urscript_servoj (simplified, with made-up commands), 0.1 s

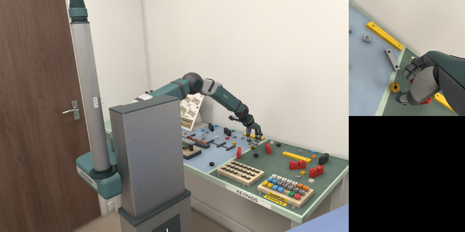R joints 99 65 63 16 0, -45 -732 910, 0 0 -100, -16 -99 0, 40, tips 15 19 124, 24 74 125, 6 75 125. Torso joints 711. Base. Camera -835 486 1518, 74 -61 -30, -65 -76 -6
servoj([1.7340, 1.1314, 1.0967, 0.2709, -0.0014])
rq_move(149)
set_thumb([0.015, 0.019, 0.124])
set_index([0.024, 0.074, 0.125])
set_middle([0.006, 0.075, 0.125])
set_torso([0.711])
set_base([0.000, 0.000, 0.0000])

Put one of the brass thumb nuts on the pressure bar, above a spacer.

servoj([1.7319, 1.1793, 1.0752, 0.2433, -0.0067])
rq_move(148)
set_thumb([0.015, 0.020, 0.124])
set_index([0.024, 0.075, 0.125])
set_base([0.000, 0.000, 0.0003])
